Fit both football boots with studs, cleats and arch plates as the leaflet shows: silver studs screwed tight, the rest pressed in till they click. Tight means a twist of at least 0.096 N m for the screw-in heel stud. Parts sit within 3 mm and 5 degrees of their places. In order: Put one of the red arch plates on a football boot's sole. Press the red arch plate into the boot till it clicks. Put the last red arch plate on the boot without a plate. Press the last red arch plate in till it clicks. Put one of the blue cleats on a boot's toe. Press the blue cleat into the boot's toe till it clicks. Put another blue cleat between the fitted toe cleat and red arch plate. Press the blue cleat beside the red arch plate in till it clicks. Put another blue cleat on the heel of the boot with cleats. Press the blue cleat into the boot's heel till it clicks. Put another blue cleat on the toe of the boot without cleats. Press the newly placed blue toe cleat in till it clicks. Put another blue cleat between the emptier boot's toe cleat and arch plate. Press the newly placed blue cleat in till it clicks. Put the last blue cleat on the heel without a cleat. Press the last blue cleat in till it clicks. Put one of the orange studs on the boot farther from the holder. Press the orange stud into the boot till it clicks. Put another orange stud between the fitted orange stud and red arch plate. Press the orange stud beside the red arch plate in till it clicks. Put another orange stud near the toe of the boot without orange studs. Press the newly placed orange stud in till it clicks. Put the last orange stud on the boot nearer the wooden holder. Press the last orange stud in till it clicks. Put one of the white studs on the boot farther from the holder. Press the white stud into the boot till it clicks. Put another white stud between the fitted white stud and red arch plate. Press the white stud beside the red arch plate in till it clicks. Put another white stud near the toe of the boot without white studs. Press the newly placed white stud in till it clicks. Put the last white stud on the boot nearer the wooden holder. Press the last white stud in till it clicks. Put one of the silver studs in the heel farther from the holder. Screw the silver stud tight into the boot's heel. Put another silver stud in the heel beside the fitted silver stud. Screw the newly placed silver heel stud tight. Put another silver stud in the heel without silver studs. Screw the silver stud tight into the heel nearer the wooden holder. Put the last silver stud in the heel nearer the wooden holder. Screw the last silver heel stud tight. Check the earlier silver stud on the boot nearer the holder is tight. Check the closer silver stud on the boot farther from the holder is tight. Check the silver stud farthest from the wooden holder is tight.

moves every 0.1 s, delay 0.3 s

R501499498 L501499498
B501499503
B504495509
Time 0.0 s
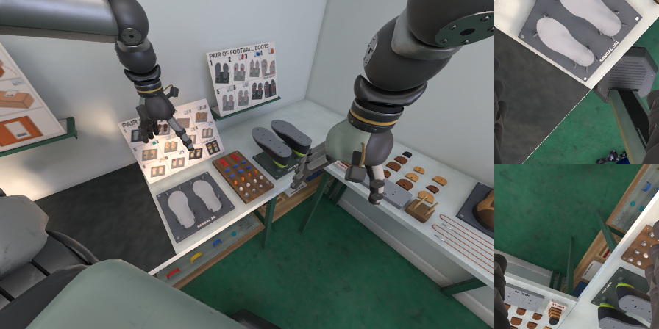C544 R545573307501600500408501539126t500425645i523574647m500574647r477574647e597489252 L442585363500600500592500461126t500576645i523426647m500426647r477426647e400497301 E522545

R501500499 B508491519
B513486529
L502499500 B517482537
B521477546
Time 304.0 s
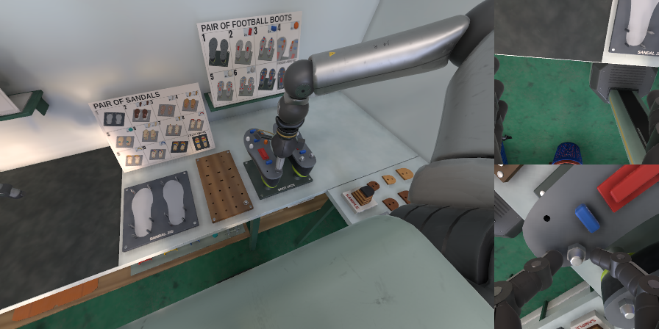C553 R530629345500600500524500597024t500478645i523603629m500520647r477603629e594525329 L366582288500600500594500535126t500576645i523426647m500426647r477426647e378494214 E479553

Rm500485495
Rm500486495
Ri500501499m500486494
Rt500504499m500486493
Rt500505499
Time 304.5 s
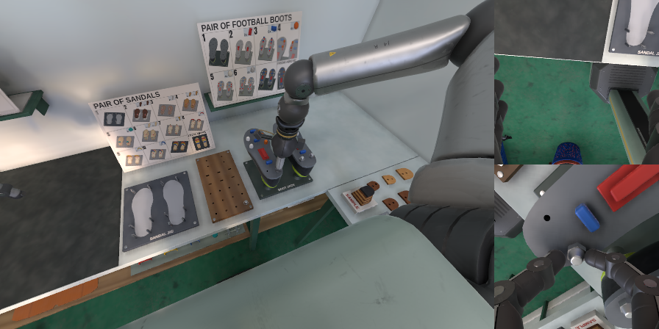C553 R530629345500600500524500597013t500482645i523603628m500513645r477603628e595525329 L366582288500600500594500535126t500576645i523426647m500426647r477426647e378494214 E479553

Rt500507498
Rt500509498
Rt500510497
Rt500511496
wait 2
R500500499500521500500
R500500499500543500500
R501500499500550500500
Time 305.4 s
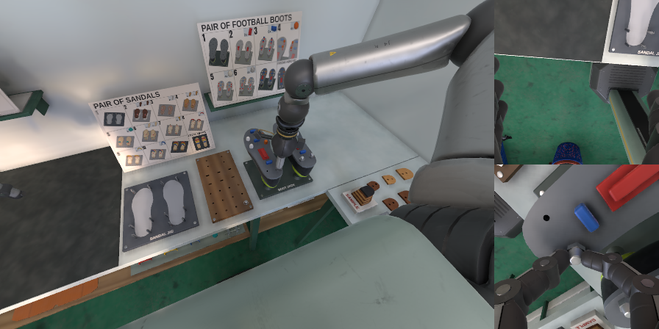C553 R530628346500600500524500597008t500486645i523603628m500511644r477604628e595525329 L366582288500600500594500535126t500576645i523426647m500426647r477426647e378494214 E479553

R500500499500552500500e500504502
R500500499500552500500
R500500499500551501500
R501500499499551501500e502503500
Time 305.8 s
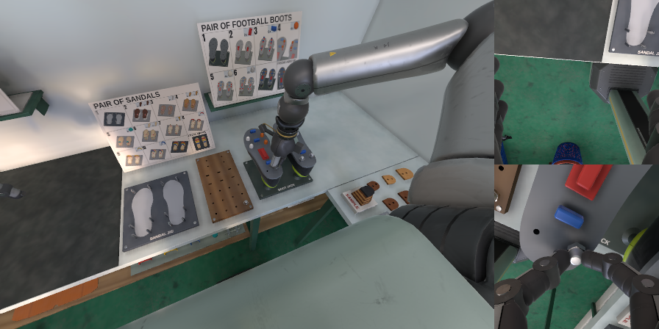C553 R530628345500600500568500573008t500486645i523603628m500511644r477604628e595527329 L366582288500600500594500535126t500576645i523426647m500426647r477426647e378494214 E479553

R501500499499551500500
R500500500500551500500
R500500500500551500500
R501500500500552500500e500502501
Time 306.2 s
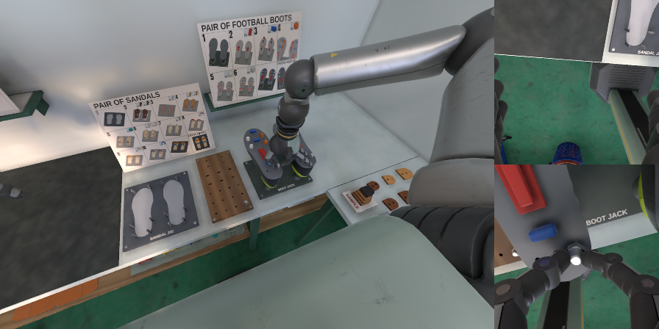C553 R530629345500600500600500503008t500486645i523603628m500511644r477604628e596529329 L366582288500600500594500535126t500576645i523426647m500426647r477426647e378494214 E479553

R501500500500551500500
R501500500499552500500
R501500500499551500500
R501500500500550500500e500502501
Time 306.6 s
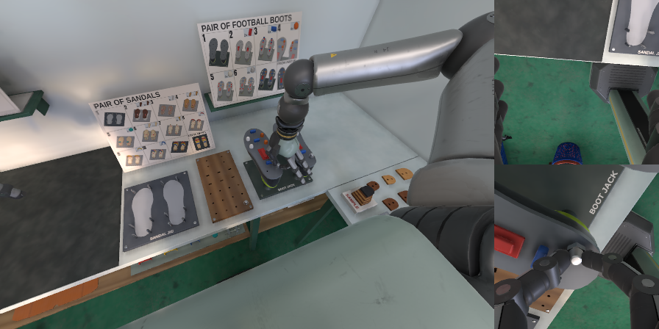C553 R530629345500600500573500432008t500486645i523603628m500511644r477604628e596531330 L366582288500600500594500535126t500576645i523426647m500426647r477426647e378494214 E479553

R501500499500551500500
R501500499500551500500
R502500499500552500500e501499500
R502500499500551500500e496492500
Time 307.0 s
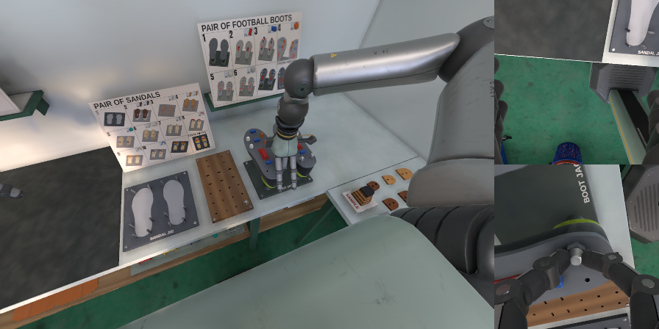C553 R530629345500600500503500400008t500486645i523603628m500511644r477604628e597533330 L366582288500600500594500535126t500576645i523426647m500426647r477426647e378494214 E479553

R502500499499551500500
R502500499499550501500e500501500
R502500499500550501500
R501500499500551500500
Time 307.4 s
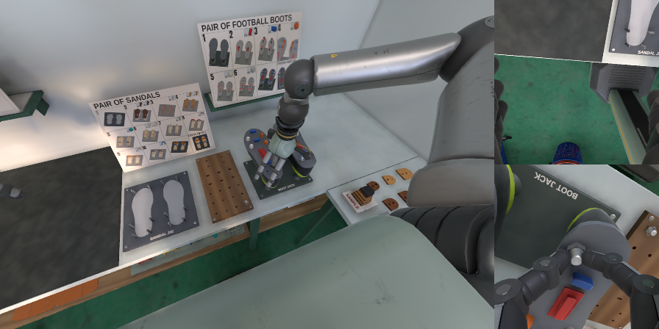C553 R530629345500600500431500428007t500486645i523603628m500511644r477604628e597532330 L366582288500600500594500535126t500576645i523426647m500426647r477426647e378494214 E479553

R501500499499552500500e500502501
R501500499499551500500e499495500
R501500498500551500500e498493500
R501500498500551500500
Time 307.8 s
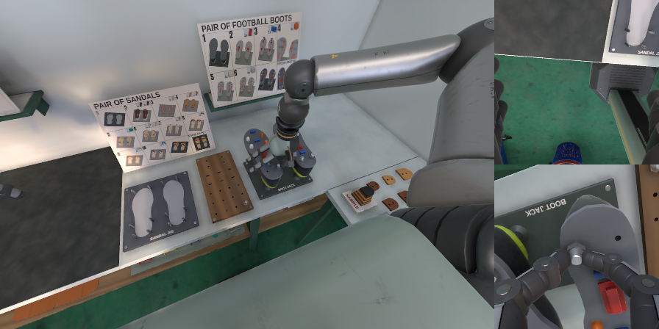C553 R530629346500600500400500497007t500486645i523603628m500511644r477604628e597534330 L366582288500600500594500535126t500576645i523426647m500426647r477426647e378495214 E479553

R501500499499550501500
R501500499499551501500e499504501
R501500498500547500500
R501500499500530500500
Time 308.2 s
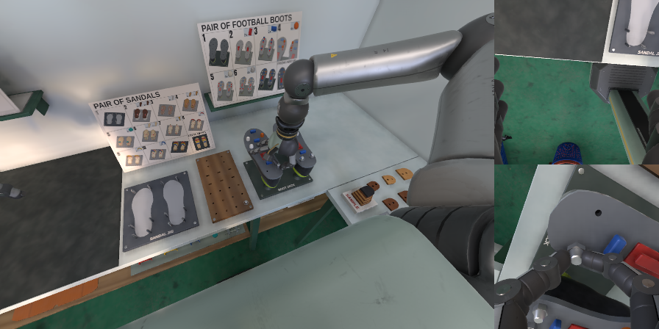C553 R530629346500600500427500568007t500486645i523603628m500511644r477604628e597532330 L366582288500600500594500535126t500576645i523426647m500426647r477426647e378494214 E479553

hold
R501500499500502500500
hold
hold
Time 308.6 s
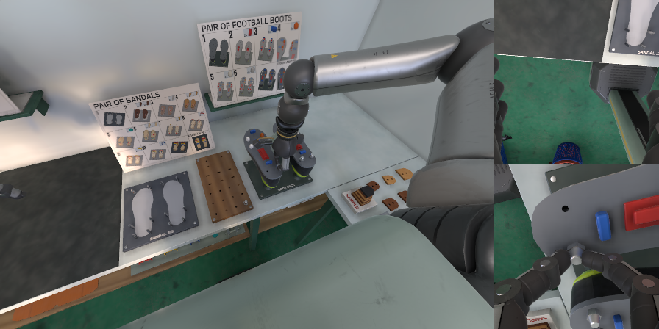C553 R530629346500600500480500598007t500486645i523603628m500511644r477604628e597534330 L366582288500600500594500535126t500576645i523426647m500426647r477426647e378495214 E479553

Rt500499500m500490496
Rt500499500m500496499
R500498499i500501500m500501500
R501496498500496500500i500501500
R501496498501477500500m500501500e500494499
R500497499501457500500t500499500m500501500e498494500
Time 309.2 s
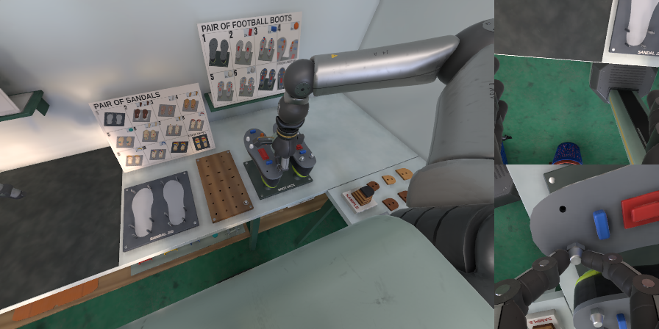C553 R530629346500600500484500599008t500485645i523603628m500511644r477604628e597534330 L366582288500600500594500535126t500576645i523426647m500426647r477426647e378495214 E479553

R500498499500449500500t500497500i500499501m500503500
R500500499500446500500t500496500m500504500
R500500500501447500500t500496500e497495500
R501499500501447500500t500495500m500504502r500499501
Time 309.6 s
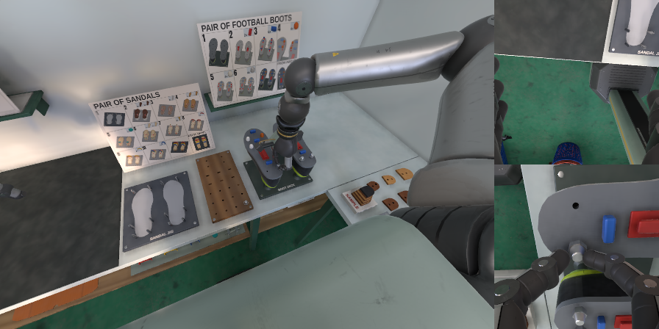C553 R530628345500600500452500588011t500485645i523604628m500513644r477604628e597532329 L366582288500600500594500535126t500576645i523426647m500426647r477426647e378494214 E479553

R501499499501446500500
R501500499500446500500t500498500e498494500
R501500499500446500500m500501501
R500499500501446500500i500499500
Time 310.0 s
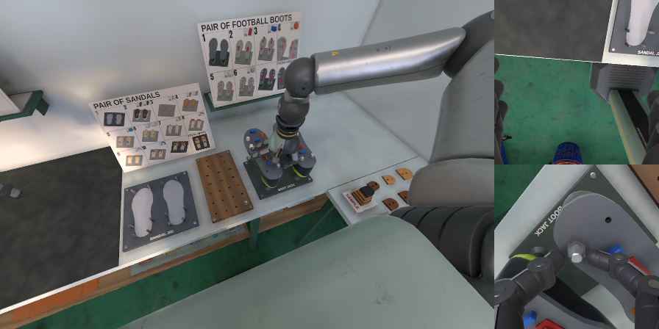C553 R530628345500600500406500534018t500481645i523603629m500517644r477604628e597530329 L366582288500600500594500535126t500576645i523426647m500426647r477426647e378494214 E479553

R500499499501446500500
R500499499501447500500e496494500
R501499499501446499500i500504497
R501499499501447499500i500504496
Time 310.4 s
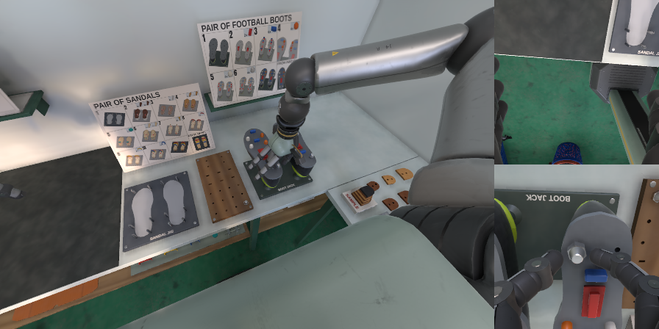C553 R530628345500600500416500445023t500478645i523603629m500520646r477603629e596529329 L366582288500600500594500535126t500576645i523426647m500426647r477426647e378494214 E479553

R501499499500447500500e497495500
R501500499500447500500i500501499
R500499500501447500500
R500499499501447500500e496495500
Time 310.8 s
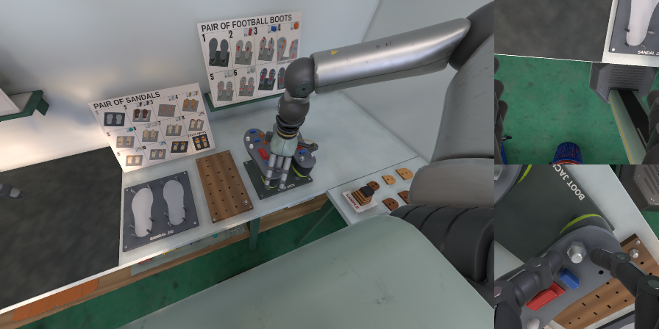C553 R530628345500600500482500402024t500478645i523602630m500520647r477603629e596527329 L366582288500600500594500535126t500576645i523426647m500426647r477426647e378494214 E479553

R501499499500447500500e498500501
R499500497500445500500
R495500494500445501500
R497499496501445500500t500499500
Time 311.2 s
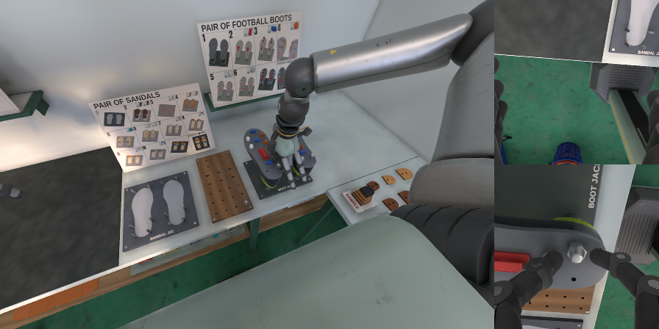C553 R530627346501600500559500419024t500478645i523603629m500520647r477603629e595524328 L366582288500600500594500535126t500576645i523426647m500426647r477426647e378494214 E479553

R500499499500447499500
R501500500500447499500
R501500500500447500500e501506502
R502499499501446501500
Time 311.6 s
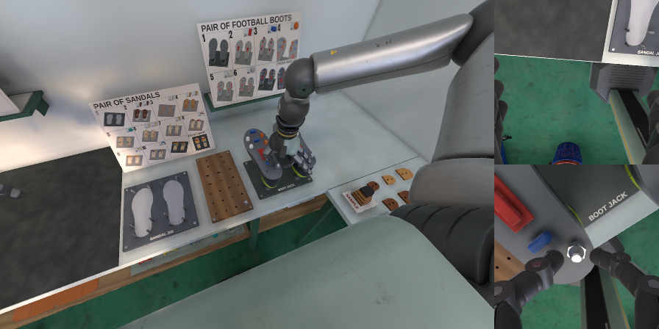C553 R530628345500600500599500489023t500479645i523603629m500520647r477603629e595525329 L367582288500600500594500535126t500576645i523426647m500426647r477426647e378495214 E479553

R502499499501447500500
R500499499501450500500
R500502499500461500500e495497501
R500504499500475500500
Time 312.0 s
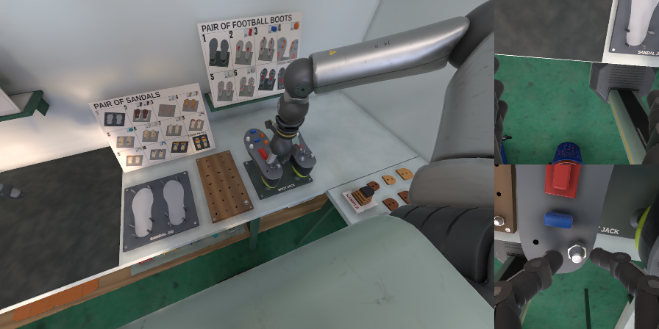C553 R530628345500600500576500565024t500478645i523603629m500520647r477603629e595526329 L366582288500600500594500535126t500576645i523426647m500426647r477426647e378495214 E479553

R501502500500488500500
hold
R501500499
R501500498500500500500
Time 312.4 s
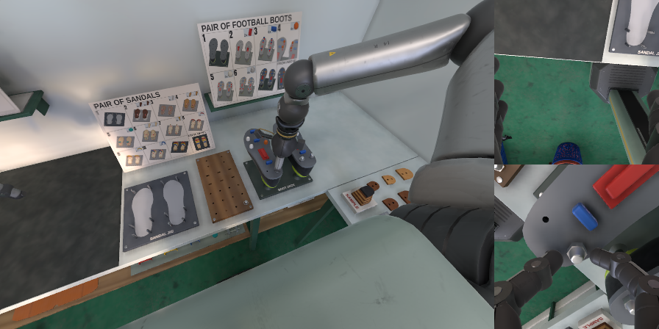C553 R530629345500600500527500596024t500478645i523603629m500520647r477603629e594525329 L366582288500600500594500535126t500576645i523426647m500426647r477426647e378495214 E479553

Rt500507500i500501499m500492500r500501499
R500499499m500486495
Rm500485495
Rm500485494
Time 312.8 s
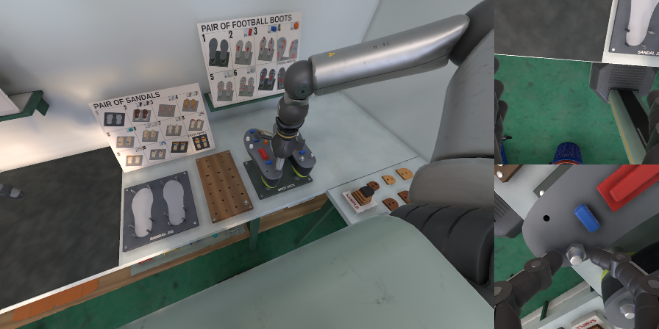C553 R530629345500600500524500597024t500478645i523603629m500520647r477603629e594525329 L366582288500600500594500535126t500576645i523426647m500426647r477426647e378494214 E479553

Rt500503499m500486493
Rt500505499m500486493
Rt500507498
Rt500509498
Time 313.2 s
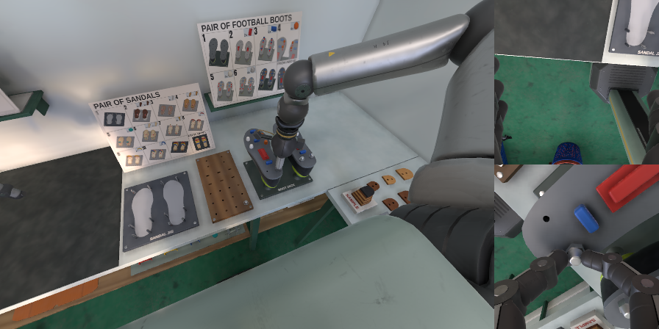C553 R530629346500600500524500597010t500483645i523604628m500511644r477604628e594525329 L366582288500600500594500535126t500576645i523426647m500426647r477426647e378494214 E479553

Rt500510497
Rt500511496
hold
hold
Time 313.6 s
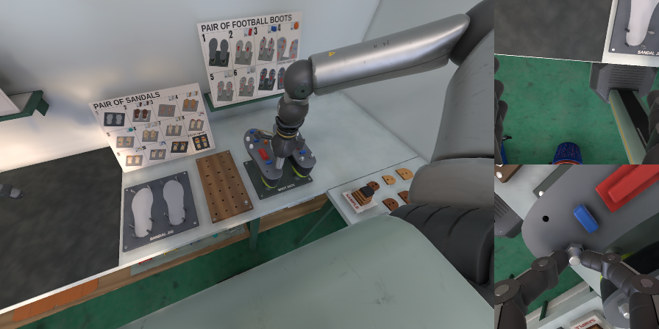C553 R530629346500600500524500597008t500485646i523604628m500511644r477604628e594525329 L366582288500600500594500535126t500576645i523426647m500426647r477426647e378494214 E479553

R501500499500522500500
R501500499500543500500
R501500499500550500500e501503501
R501500499500552500500
R501500499499551500500
R501500499499552501500e501504501
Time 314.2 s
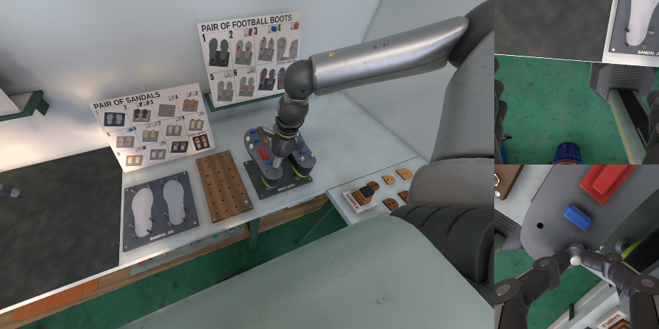C553 R530629346500600500545500589008t500486645i523604628m500511644r477604628e595526329 L366582288500600500594500535126t500576645i523426647m500426647r477426647e378495214 E479553

R501500499500552501500
R500500499500551500500
R500500499499550500500
R501500499500551500500e499503501
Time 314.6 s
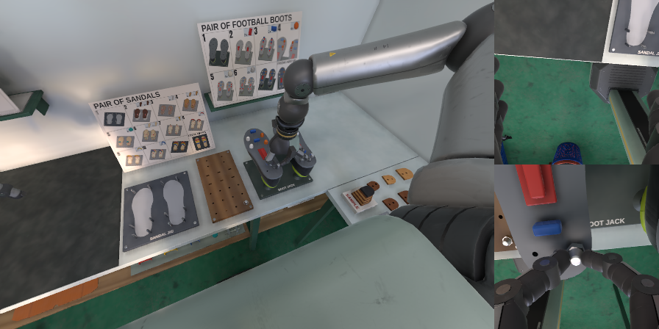C553 R530629346500600500595500532008t500486645i523604628m500511644r477604628e596528329 L366582288500600500594500535126t500576645i523426647m500426647r477426647e378494214 E479553

R501500499500551500500
R501500499500551500500
R501500499499552500500e501503501
R501500500499550501500
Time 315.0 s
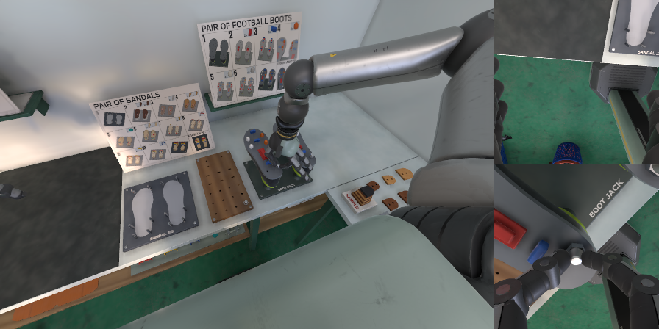C553 R530629345500600500589500455008t500486645i523604628m500511644r477604628e596530330 L366582288500600500594500535126t500576645i523426647m500426647r477426647e378495214 E479553

R501500500500551500500
R501500499500552500500e500503501
R501501499500551500500
R501500500500550500500
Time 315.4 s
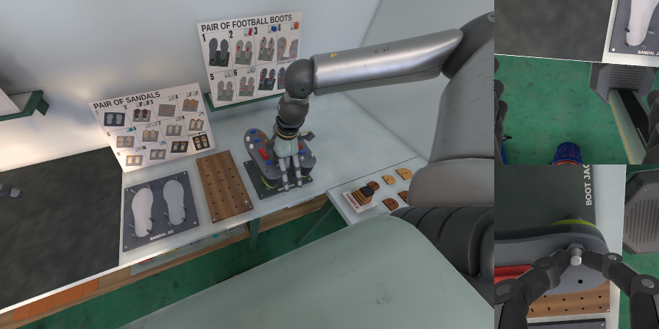C553 R530629345500600499523499403008t500486645i523604628m500511644r477604628e597531330 L366582288500600500594500535126t500576645i523426647m500426647r477426647e378494214 E479553

R501500500499551500500
R501501499499551500500e499500501
R501500499500551500500e497492500
R501500499500551500500e498494500
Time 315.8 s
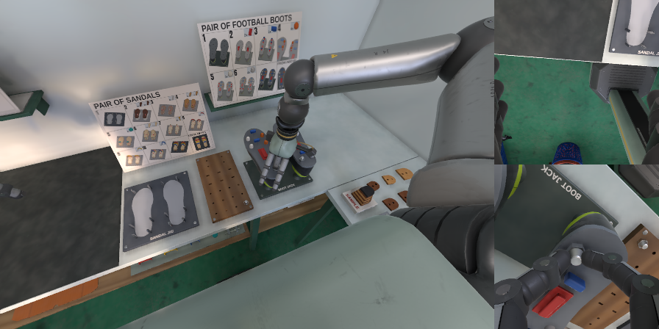C553 R530629345500600500447500415008t500486645i523604628m500511644r477604628e597533330 L366582288500600500594500535126t500576645i523426647m500426647r477426647e378494214 E479553

R501500499500551500500
R502500499500551501500
R502500499500551501500e501503500
R501500499499550500500
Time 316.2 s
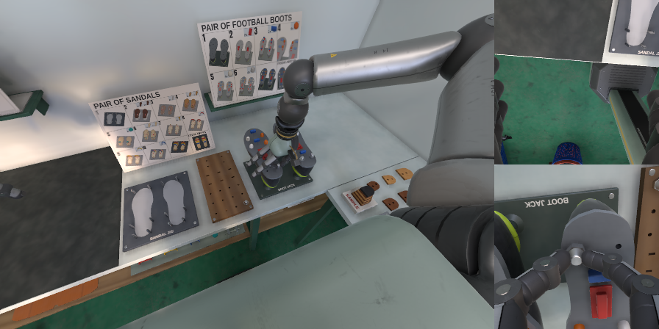C553 R530629345500600500403500477008t500486645i523604628m500511644r477604628e597532330 L366582288500600500594500535126t500576645i523426647m500426647r477426647e378494214 E479553

R501500499499550500500e497497501
R501501499500551500500e498492500
R501500499500551500500
R501500499500548500500
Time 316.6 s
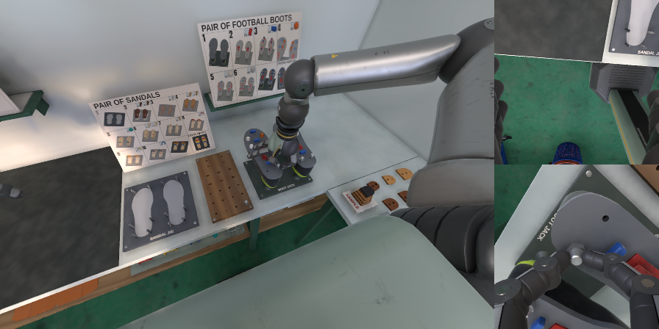C553 R530629345500600500411500545008t500486645i523604628m500512644r477604628e597534330 L366582288500600500594500535126t500576645i523426647m500426647r477426647e378494214 E479553

R501500499500529500500
R501500499500510500500
hold
hold
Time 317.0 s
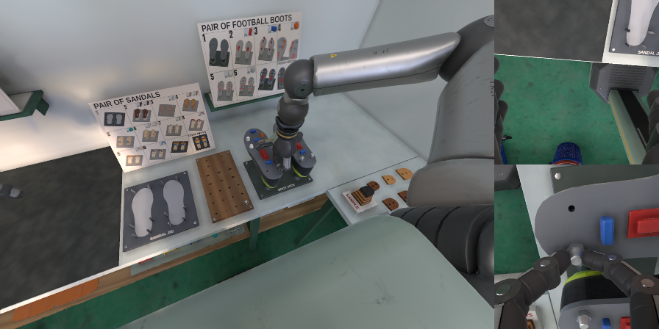C553 R530629346500600500475500597008t500486645i523604628m500511644r477604628e597533330 L366582288500600500594500535126t500576645i523426647m500426647r477426647e378494214 E479553

Rt500499500m500492497
Rt500499500m500499500
R501498499m500501500
R501496499500496500500e501494499
R501496499500477500500t500499500m500501500e500493499
R500498499500457500500m500501500e500495500
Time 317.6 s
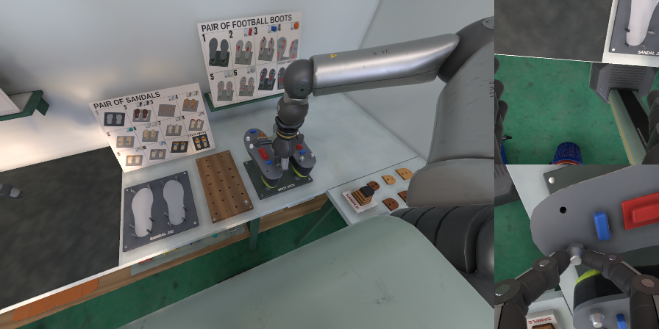C553 R530629346500600500483500599009t500485645i523604628m500511644r477604628e597533330 L366582288500600500594500535126t500576645i523426647m500426647r477426647e378494214 E479553

R500499499500448500500t500496500m500504500
R500499499501446500500t500496500m500505500
R501499499501446500500t500495500e498496500
R501499500500446500500t500496500i500499501m500503501r500499501
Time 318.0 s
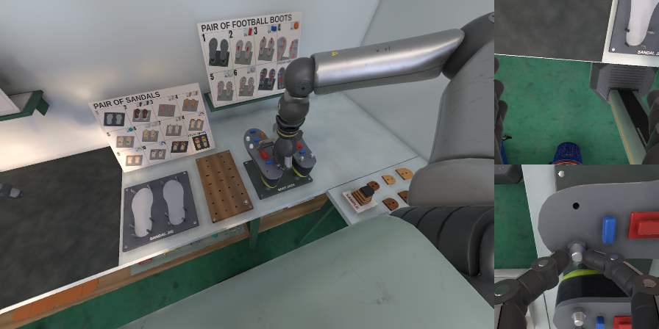C553 R530628345500600500451500587011t500484645i523604628m500513645r477604628e597531330 L366582288500600500594500535126t500576645i523426647m500426647r477426647e378494214 E479553

R501500499500445500500m500502502
R500500499501446500500e497495500
R500499499501446500500m500501501
R501499499500446500500
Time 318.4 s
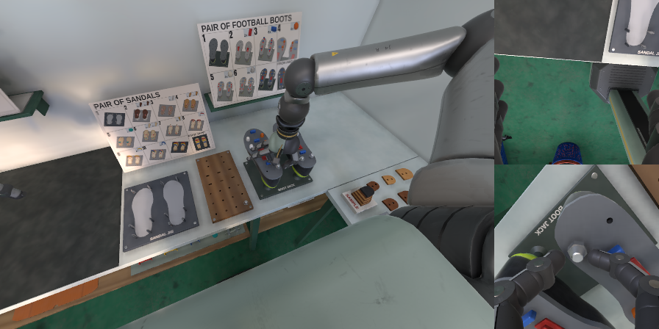C553 R530628345500600500406500533020t500480645i523604628m500518645r477604628e597530329 L366582288500600500594500535126t500576645i523426647m500426647r477426647e378495214 E479553

R501500499500445500500e497495500
R501500500501446500500
R500499500501446500500
R501499499501446500500e495494500
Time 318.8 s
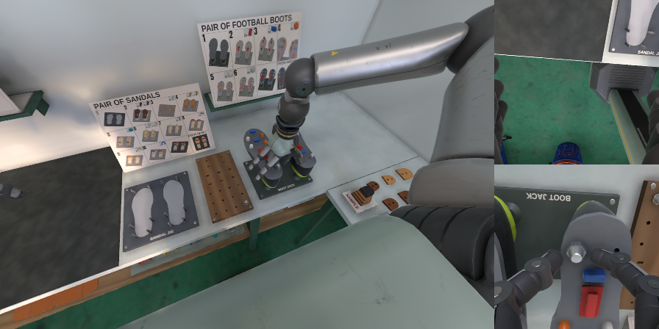C553 R530628345500600500418500443023t500478645i523603629m500519646r477603629e596528329 L366582288500600500594500535126t500576645i523426647m500426647r477426647e378495214 E479553

R501499499501445500500
R500499499501446500500
R501500499501446499500e499504502
R501499499501447500500
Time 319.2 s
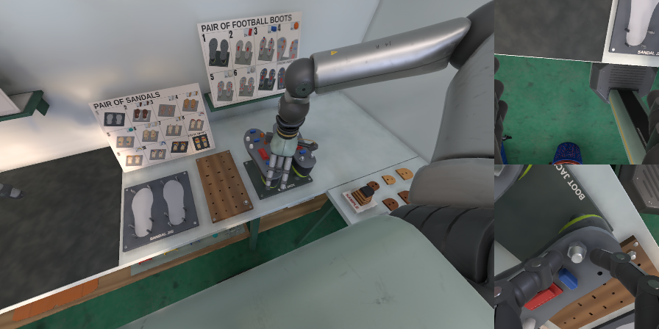C553 R530628345500600500487500401023t500478645i523603629m500519646r477603629e595526329 L366582288500600500594500535126t500576645i523426647m500426647r477426647e378494214 E479553

R501499499500446500500
R497499497500444500500
R494500493500444500500e493494502
R497499497501446500500e497499501
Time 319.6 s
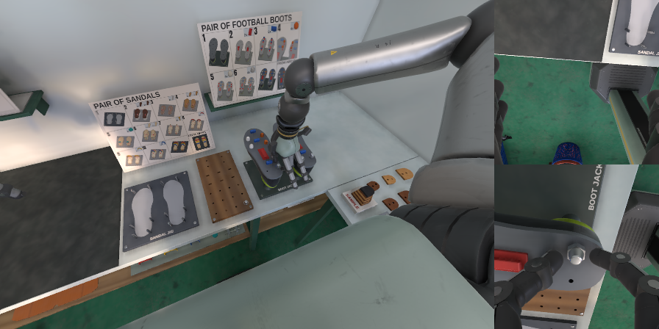C553 R531628346501600500563500422024t500478645i523603629m500519646r477603629e596526328 L366582288500600500594500535126t500576645i523426647m500426647r477426647e378494214 E479553

R500499499500445500500e499506502
R502500500500445500500
R502500500501446500500
R501500500501449500500
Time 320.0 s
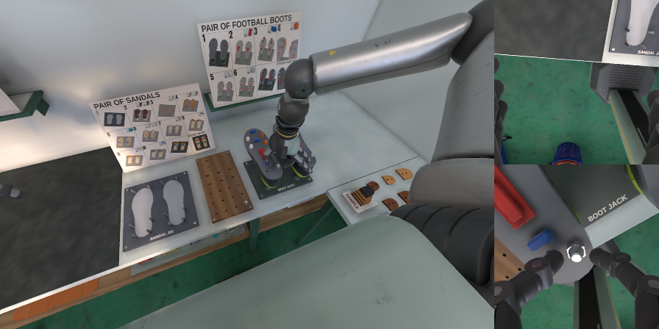C553 R530628345500600500600500495023t500479645i523603629m500519646r477603629e595525329 L367582288500600500594500535126t500576645i523426647m500426647r477426647e378495214 E479553

R500501499500460500500e496497501
R500503499500475500500
R501502499500488500500
hold
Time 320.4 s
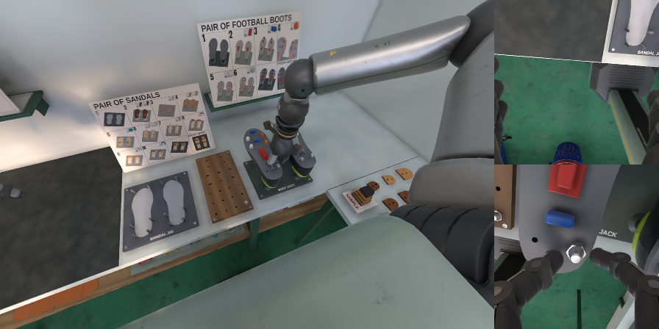C553 R530628345500600500572500570023t500479645i523603629m500519646r477603629e594526329 L366582288500600500594500535126t500576645i523426647m500426647r477426647e378495214 E479553

hold
hold
Rt500507500i500501499m500492501r500501499
Rm500486495
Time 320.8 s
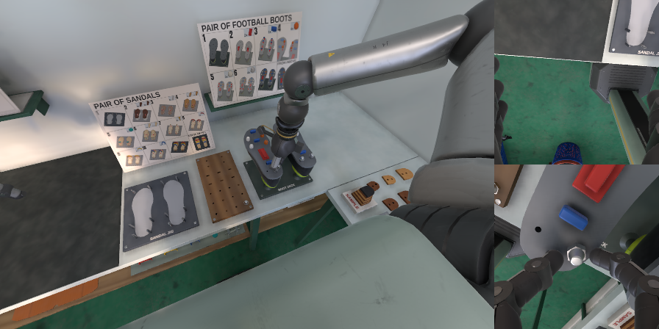C553 R530629345500600500554500584023t500479645i523603629m500519646r477603629e594525329 L366582288500600500594500535126t500576645i523426647m500426647r477426647e378495214 E479553

Rm500485495
Rm500485494
Rm500486493
Rt500504499m500486493
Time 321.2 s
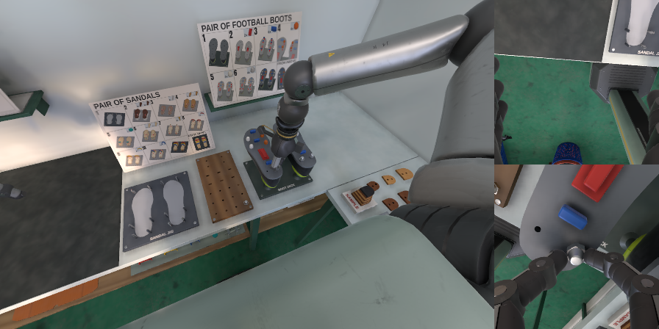C553 R530629346500600500554500584011t500483645i523603628m500512645r477604628e594525329 L366582288500600500594500535126t500576645i523426647m500426647r477426647e378495214 E479553

Rt500506498
Rt500508497
Rt500509496
Rt500511496
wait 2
R500500498500522500500
R500500498500544500500e500502501
R500500499500551500500
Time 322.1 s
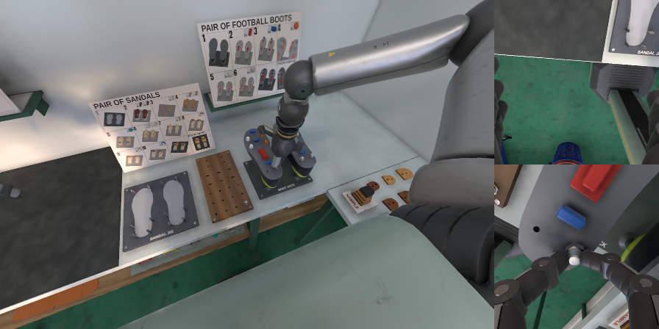C553 R530629346500600500554500584007t500485645i523604628m500510644r477604628e594525329 L366582288500600500594500535126t500576645i523426647m500426647r477426647e378495214 E479553

R500500499500552500500
R500500499500552501500
R500500499499552501500e501504501
R500500499499552500500
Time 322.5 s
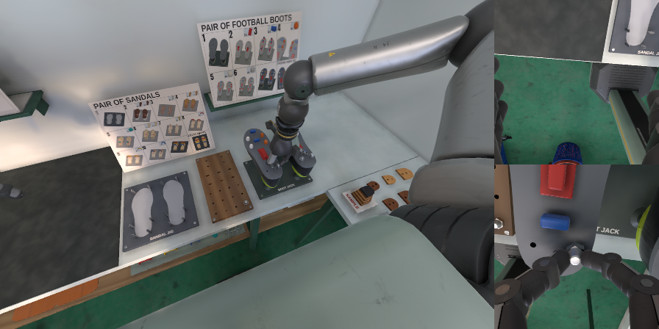C553 R530629345501600500589500546007t500486645i523604628m500511644r477604628e594526329 L366582288500600500594500535126t500576645i523426647m500426647r477426647e378494214 E479553

R500500500500552500500t500499500
R500500500500552500500
R500500500500552500500e501502501
R500500500500552501500t500502499
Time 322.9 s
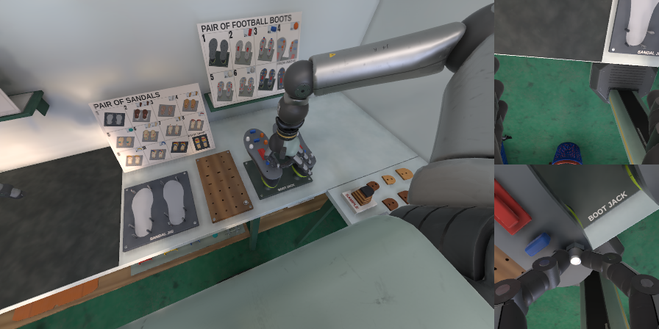C553 R530629345500600500598500479007t500486645i523604628m500510644r477604628e595528330 L366582288500600500594500535126t500576645i523426647m500426647r477426647e378494214 E479553

R500500501500551500500t500504499
R500500501500552500500t500506498e500502501
R501500501500552500500
R501500501500552500500
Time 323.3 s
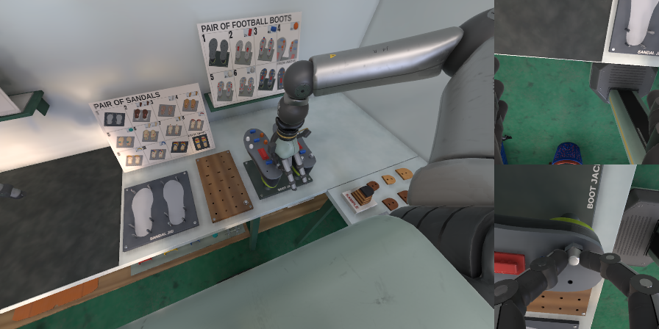C553 R530629345500600500553500415008t500483645i523604628m500509644r477604628e596530330 L366582288500600500594500535126t500576645i523426647m500426647r477426647e378495214 E479553

R502500501500552500500
R502500501500551501500e501503500
R502500501499552501500
R503500500499552500500
